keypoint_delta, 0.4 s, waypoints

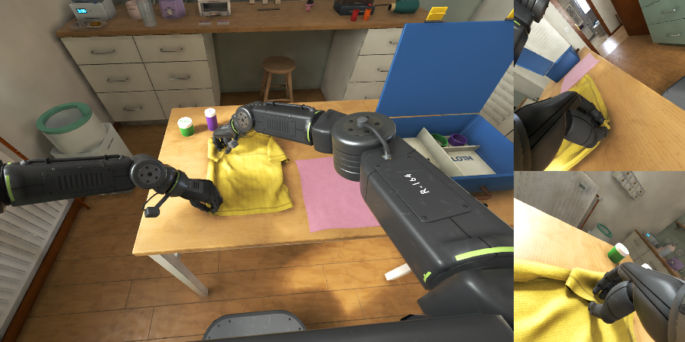R -110 524 504, -6 100 0, -84 -5 54, 13, tips 13 28 103, 18 53 105, 3 54 105, -11 51 102, -23 53 92. L -129 529 282, 6 100 0, -99 6 -11, 0, tips 13 -36 102, 17 -48 104, 3 -49 104, -11 -45 102, -24 -47 92. Base. Camera 542, 0 79 62, 100 0 0

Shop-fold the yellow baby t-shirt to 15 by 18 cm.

R504500498488499506511501492t501514495i499491497m501494498r500496500l500496500 L500501500495501499504501500t501493498i500506498m500502499r500500500l500500500 B500500500
